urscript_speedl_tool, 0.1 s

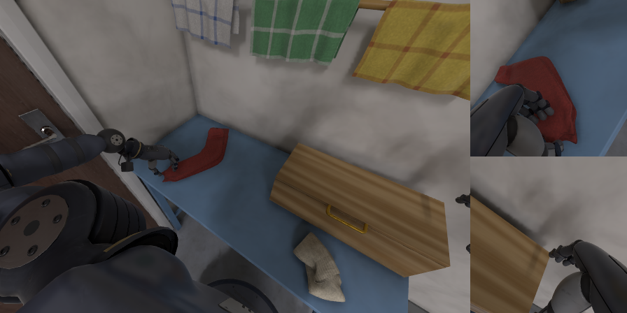R 470 353 140, 0 100 0, 57 0 82, 96, tips 15 -12 123, 21 106 124, 4 106 125, -13 107 122, -28 104 102. L -267 553 423, 0 100 0, -86 0 -51, 40, tips 15 -19 124, 21 -74 126, 4 -75 126, -13 -75 122, -28 -76 109. Base. Head 35 48. Camera 586, 0 74 67, 100 0 0

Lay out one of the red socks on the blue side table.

speedl(in_tool([0.000, 0.000, 0.000, 0.00, 0.00, 0.00]), a=5) # right
rq_move(0) # right
set_thumb([0.000, 0.000, 0.000]) # right
set_index([0.000, 0.000, 0.000]) # right
set_middle([0.000, 0.000, 0.000]) # right
set_ring([0.000, 0.000, 0.000]) # right
set_little([0.000, 0.000, 0.000]) # right
speedl(in_tool([-0.004, -0.014, 0.041, 0.00, 0.00, 0.00]), a=5) # left
rq_move(149) # left
set_thumb([0.000, 0.000, 0.000]) # left
set_index([0.000, 0.000, 0.000]) # left
set_middle([0.000, 0.000, 0.000]) # left
set_ring([0.000, 0.000, 0.000]) # left
set_little([0.000, 0.000, 0.000]) # left
set_base([0.000, 0.000, 0.00])
set_head([0.00, 0.00])
